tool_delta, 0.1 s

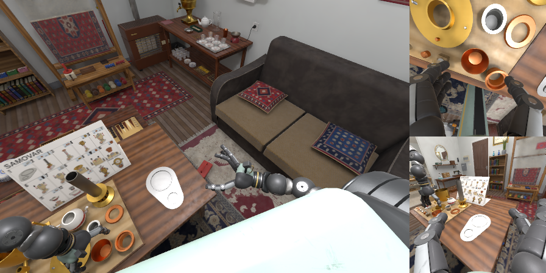R 37 588 283, -96 8 28, 28 0 96, 118, tips 0 -69 145, 23 102 129, 0 67 147, -23 102 129. L -426 747 41, 1 100 0, 52 -1 85, 104, tips 0 61 145, 23 -60 146, 0 -60 146, -23 -60 147. Base. Head -19 53. Camera 877, 0 79 61, 100 0 0

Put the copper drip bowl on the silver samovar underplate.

R500501500500500500501t500500500i500500500m500500500r500500500 L502497526499501499501t500501500i500500501m500500501r500500501 B500500500
